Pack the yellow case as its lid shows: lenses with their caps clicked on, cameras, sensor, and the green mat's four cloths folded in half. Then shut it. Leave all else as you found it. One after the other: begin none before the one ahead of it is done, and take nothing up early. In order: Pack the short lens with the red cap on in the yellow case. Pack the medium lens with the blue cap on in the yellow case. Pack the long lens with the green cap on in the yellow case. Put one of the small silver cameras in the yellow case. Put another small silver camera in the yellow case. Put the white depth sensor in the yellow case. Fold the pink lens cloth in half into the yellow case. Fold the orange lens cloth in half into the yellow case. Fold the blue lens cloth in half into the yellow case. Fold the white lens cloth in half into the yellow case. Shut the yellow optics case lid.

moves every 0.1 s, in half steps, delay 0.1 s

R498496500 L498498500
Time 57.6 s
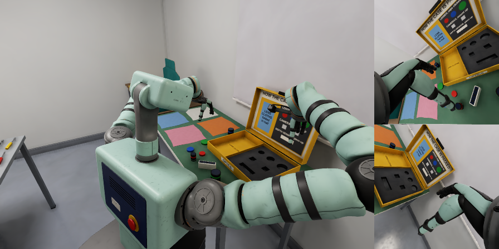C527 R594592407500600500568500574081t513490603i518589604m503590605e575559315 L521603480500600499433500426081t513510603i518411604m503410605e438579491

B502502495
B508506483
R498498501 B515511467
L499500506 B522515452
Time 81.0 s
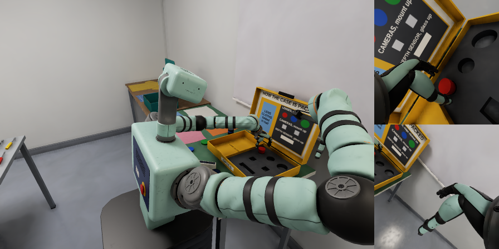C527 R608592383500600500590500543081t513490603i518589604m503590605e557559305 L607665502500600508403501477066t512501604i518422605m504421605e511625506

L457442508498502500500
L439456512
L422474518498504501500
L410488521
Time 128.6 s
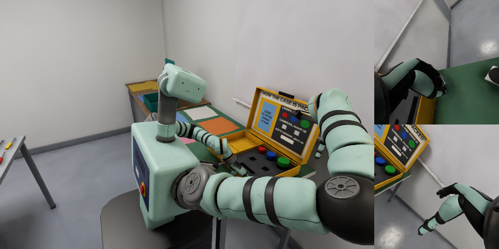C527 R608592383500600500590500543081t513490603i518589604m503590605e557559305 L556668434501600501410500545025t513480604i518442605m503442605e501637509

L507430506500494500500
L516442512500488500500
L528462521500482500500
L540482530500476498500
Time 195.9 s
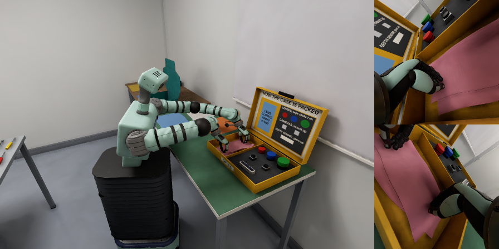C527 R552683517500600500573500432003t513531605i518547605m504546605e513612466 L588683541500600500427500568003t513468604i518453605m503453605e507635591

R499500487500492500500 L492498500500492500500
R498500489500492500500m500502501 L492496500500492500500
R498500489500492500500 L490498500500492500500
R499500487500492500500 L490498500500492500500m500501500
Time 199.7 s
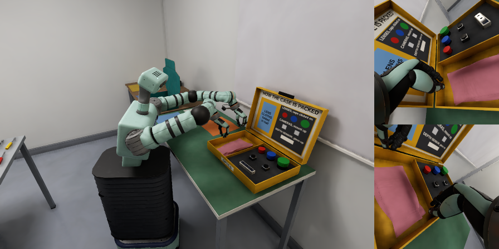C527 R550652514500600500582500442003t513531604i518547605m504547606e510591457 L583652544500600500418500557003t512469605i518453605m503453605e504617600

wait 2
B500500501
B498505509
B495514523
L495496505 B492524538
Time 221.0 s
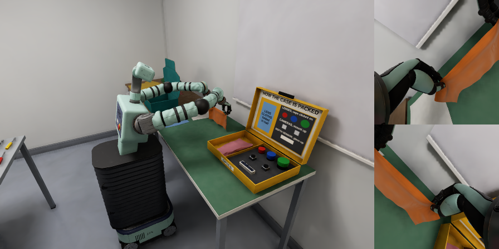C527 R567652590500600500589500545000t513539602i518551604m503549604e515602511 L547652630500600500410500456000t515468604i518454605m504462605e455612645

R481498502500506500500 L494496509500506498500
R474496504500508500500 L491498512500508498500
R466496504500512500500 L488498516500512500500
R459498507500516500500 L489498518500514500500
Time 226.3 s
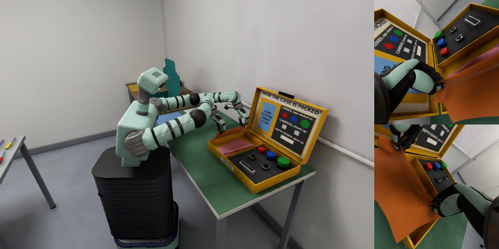C527 R547653526500600500571500429000t514539602i518551604m503548604e507601474 L587654544500600500430500571000t515468604i518454605m504462605e507622596

hold
hold
hold
hold
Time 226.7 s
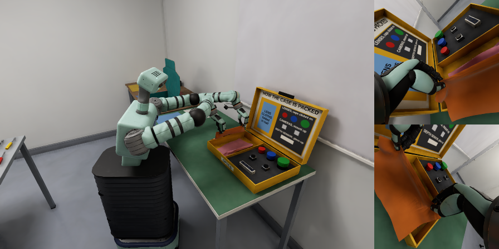C527 R547653528500600499571500429000t514539602i518551604m503548604e507601474 L587654546500600500430500571000t515468604i518454605m504462605e507622596

hold
hold
hold
hold
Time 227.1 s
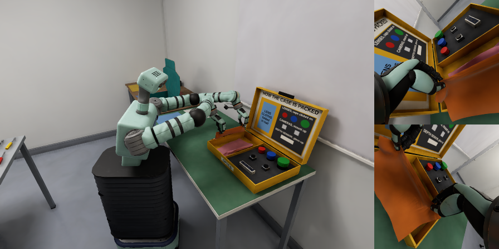C527 R547653528500600499571500429000t514539602i518551604m503548604e507601474 L587654546500600500430500571000t515468604i518454605m504462605e507622596

hold
R499498496 L497498495
R499502494 L499502496
R500506492e501502496 L500506492
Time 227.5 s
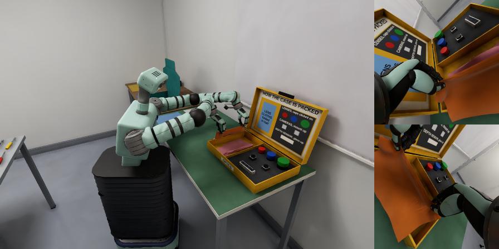C527 R547654527500600499571500429000t514539602i518551604m503548604e507602473 L587654546500600500430500571000t515468604i518454605m504462605e507622596

R503510488e501500496 L503510488
R504516484e503504495 L504514484
R504520483e504506491 L504518483
R507524481e507512489 L507522481
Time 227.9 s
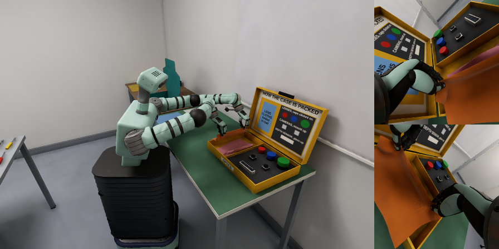C527 R549658525500600500571500429000t514539602i518551604m503548604e508601472 L589658543500600500430500571000t515468604i518454605m504462605e509624593

R507524481e506512491 L507522479
R507524479500502500500e505510489 L507524479
R508524477e505510489 L507522479
R505524479e508518485 L507522479
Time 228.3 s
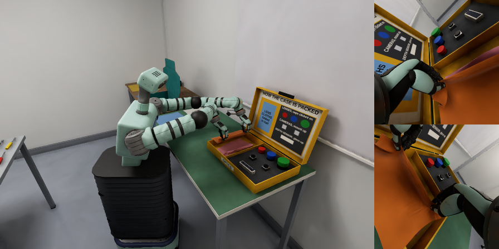C527 R551664521500600500570500429000t514539602i518551604m503548604e509603469 L591664539500600500430500571000t515468604i518454605m504462605e510627588

R507522479e508520485 L507522479500500498500
R508524477 L508522477
R508522475 L508520477
R506520475 L506522477
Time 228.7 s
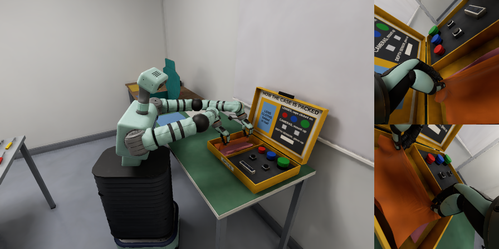C527 R553670516500600499570500429000t514539602i518551604m503548604e511606465 L593670534500600500430500571000t515468604i518454605m504462605e512629583

R506520477 L506520477
R508522477 L508520477
R508522477 L507522479
R505524479 L505522481
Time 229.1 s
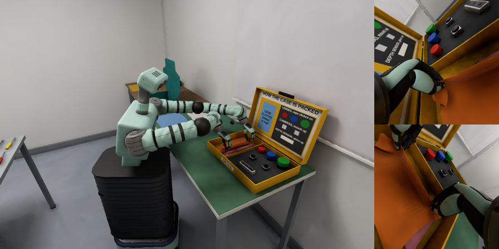C527 R555675512500600499570500429000t514539602i518551604m503548604e512608463 L595675530500600500430500571000t515468604i518454605m504462605e513631578

R505522481e502510490 L505520481
R504518484e500506492 L502516484
R501512488 L500510490
R500508492 L498506493
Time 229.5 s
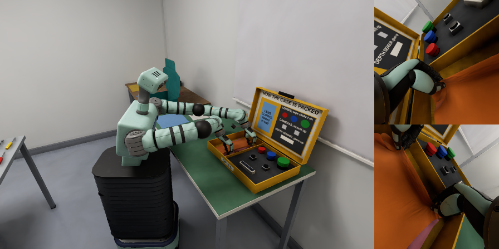C527 R557680508500600500570500429000t514539602i518551604m503548604e513611460 L597680526500600500430500571000t515468604i518454605m504462605e514633571

R499504494 L497502495
L497500497
hold
hold
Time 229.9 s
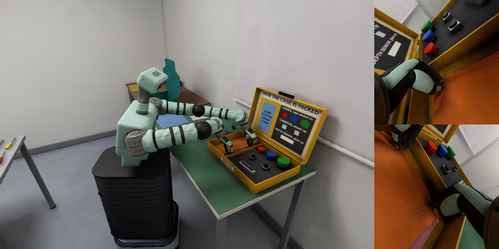C527 R557681508500600499570500429000t514539602i518551604m503548604e513611460 L597681526500600500430500571000t515468603i518454605m504462605e514633570

hold
R496494501502500499500t500503499i499496499m501500500 L493494502t498495499i499503499m499502499
R495494505t500494501i500501500m500504501 L492492506t498501500i500497500m499493500
R494492507t499484502i500506501m500509501 L492490506t497509501i500490501m499485501
R494490507t499482502i500507501m500509501 L492490508t497512501i500488501m500483501
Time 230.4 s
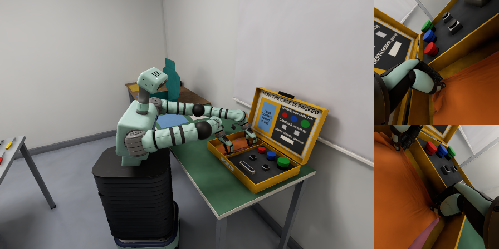C527 R557681508500600500570500429000t514538602i518551604m504549604e513611460 L597681526500600500430500571000t515468604i518453605m503461605e513633571

R495486505i500507501 L492486506m500489500
R495482505i500503500 L493480504i500496500m500492500
R495474503 L493472504t500502500
R495466505 L492466506m500497500
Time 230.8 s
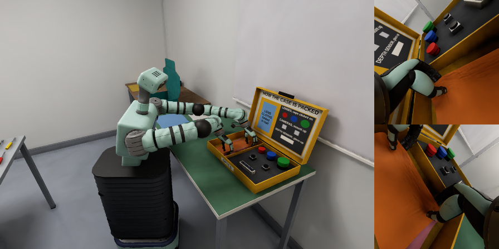C527 R556678510500600500570500429024t513521604i518559605m504558605e513610461 L596678528500600500430500571024t512479605i518442606m503444605e513632574

R495456505 L490456506
R494448507 L490446508
R491442510 L491440510
R491438512 L491438512
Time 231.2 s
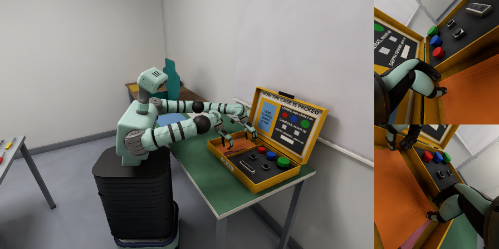C527 R555670511500600501570500429025t513521604i518559605m504558605e511604461 L595670530500600500430500571026t513480605i518442606m503441605e513629577

R493438511 L489438512
R493440511 L489440512
R492452508 L492450508
R494466507 L494464507
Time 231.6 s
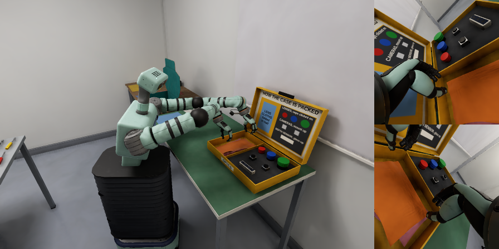C527 R554655515500600501570500429025t513521604i518559605m504558605e508594464 L594656533500600500430500571026t513480605i518442606m503441605e513622581

R497480503 L495480503
hold
hold
hold
